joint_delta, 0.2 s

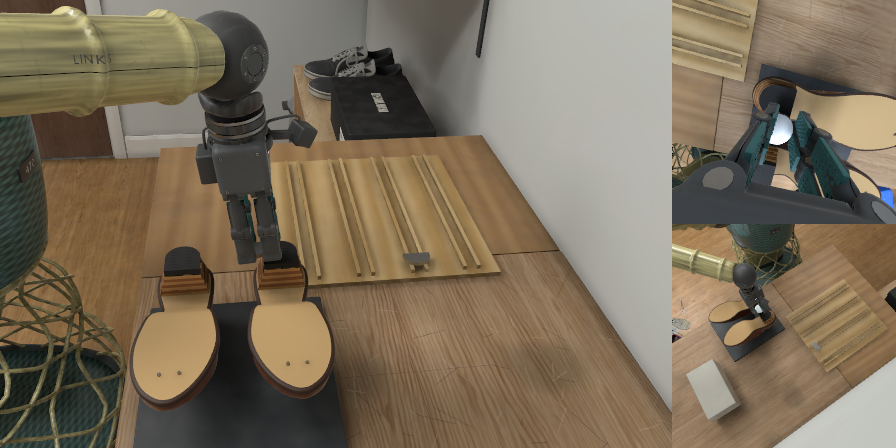R joints 149 52 41 124 -65 -71 47, 597 -253 178, 10 2 -99, 13 -99 -1, 24. Torso joints 442. Base. Camera 694 -889 655, -1 82 -58, 100 3 3

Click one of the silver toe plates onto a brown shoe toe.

R533560469505490453454490
